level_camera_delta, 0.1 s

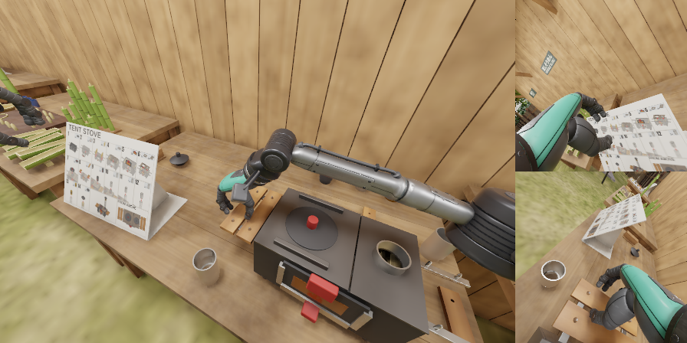R -46 369 310, 7 100 -3, -87 7 49, 42, tips 14 19 124, 24 75 126, 6 75 125, -11 43 56, -22 42 51. L -442 161 330, -2 88 47, 5 47 -88, 34, tips 15 -22 124, 24 -72 126, 6 -71 125, -10 -40 66, -21 -39 60. Base. Head -3 23. Camera 536, 1 61 79, 100 -1 0

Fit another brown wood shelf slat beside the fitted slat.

R500500500500500500509t501494500i500502500m500502500r500498506l500499504 L500500500500500500501t500500500i500501500m500500500r500500500l500500500 B500500500
